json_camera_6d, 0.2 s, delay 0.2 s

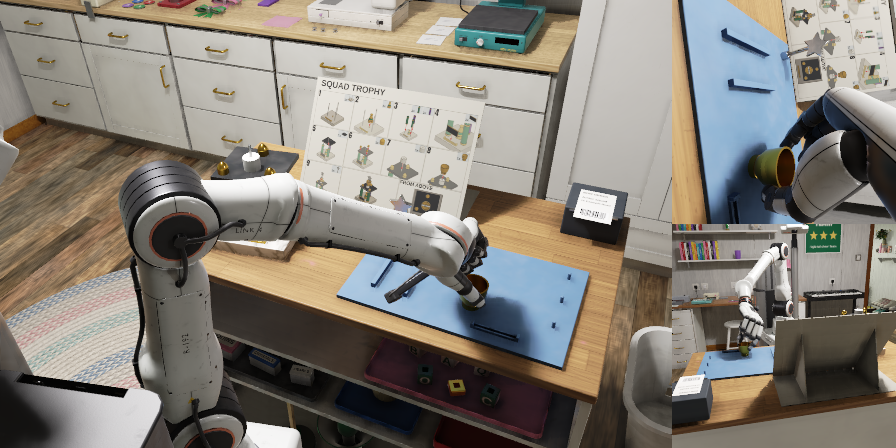R 259 120 1177, 57 60 56, -17 -58 80, 32, tips 21 30 176, 22 104 178, 9 62 105, -14 57 94, -30 56 85. Base. Camera 1650, -5 -80 -59
{"arm": {"position": [0.259, 0.120, 1.177], "rotation": [-0.805, 0.549, 0.224, -0.174, -0.580, 0.796], "gripper": 0.032, "thumb": [0.021, 0.030, 0.176], "index": [0.022, 0.104, 0.178], "middle": [0.009, 0.062, 0.105], "ring": [-0.014, 0.057, 0.094], "little": [-0.030, 0.056, 0.085]}, "base": [0.000, 0.000, 0.000]}

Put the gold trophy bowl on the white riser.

{"arm": {"position": [0.259, 0.120, 1.176], "rotation": [-0.805, 0.549, 0.224, -0.174, -0.580, 0.796], "gripper": 0.014, "thumb": [0.023, 0.046, 0.174], "index": [0.023, 0.086, 0.175], "middle": [0.009, 0.061, 0.100], "ring": [-0.014, 0.057, 0.090], "little": [-0.030, 0.056, 0.080]}, "base": [0.000, 0.000, 0.000]}
